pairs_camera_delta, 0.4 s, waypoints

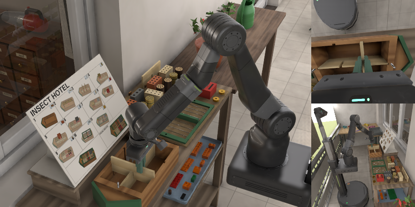R -51 224 1508, 0 82 58, -45 52 -73, 7. Base. Camera 1995, 0 -82 -58

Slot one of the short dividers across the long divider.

position x=+0 y=+21 z=+15 rotation rx=-0.1 ry=-0.2 rz=+0.1 grip=-2 | base forward=+0 left=-1 turn_left=+0.0
